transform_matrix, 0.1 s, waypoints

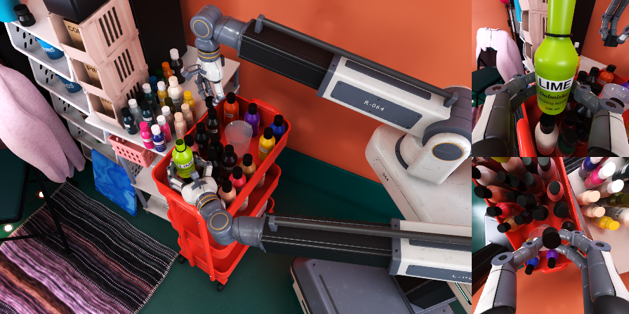R 506 -561 996, 4 9 -99, 32 -94 -8, 17, tips 0 -18 145, 12 20 146, -12 14 145. L 639 -400 938, 18 -96 -20, -98 -18 0, 47, tips 0 37 145, 12 -26 147, -12 -26 146. Camera 668 143 1763, -18 -52 -83, -95 32 0
right matrix: 0.945 0.324 0.039 0.506 0.319 -0.943 0.094 -0.561 0.067 -0.076 -0.995 0.996; gripper: 0.017; thumb: 0.000 -0.018 0.145; index: 0.012 0.020 0.146; middle: -0.012 0.014 0.145
left matrix: 0.038 -0.983 0.179 0.639 -0.200 -0.183 -0.963 -0.400 0.979 0.001 -0.204 0.938; gripper: 0.047; thumb: 0.000 0.037 0.145; index: 0.012 -0.026 0.147; middle: -0.012 -0.026 0.146

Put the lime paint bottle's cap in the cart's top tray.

right matrix: 0.874 -0.480 0.077 0.468 -0.486 -0.868 0.102 -0.580 0.018 -0.127 -0.992 0.956; gripper: 0.003; thumb: 0.000 0.011 0.130; index: 0.012 -0.008 0.132; middle: -0.012 -0.004 0.137
left matrix: 0.036 -0.984 0.174 0.640 -0.198 -0.178 -0.964 -0.399 0.980 0.000 -0.201 0.938; gripper: 0.032; thumb: 0.000 0.003 0.133; index: 0.012 -0.002 0.138; middle: -0.012 -0.001 0.137
